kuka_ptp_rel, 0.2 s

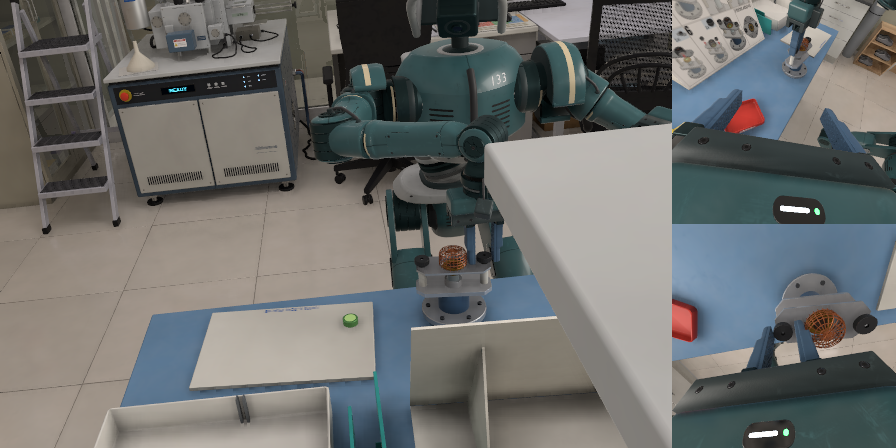R joints 99 17 -87 68 -83 98 52, 546 -79 116, 0 1 -100, -1 -100 -1, 30. L joints 41 47 -5 110 -78 85 -29, 463 206 205, 32 -83 -46, -94 -34 -4, 110. Torso joints 314. Camera 1476 -317 719, -88 0 -48, 6 99 -10

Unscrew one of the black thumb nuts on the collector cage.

R: PTP_REL {A1 0.39, A2 -0.30, A3 -0.72, A4 -0.44, A5 0.57, A6 -0.09, A7 24.41}
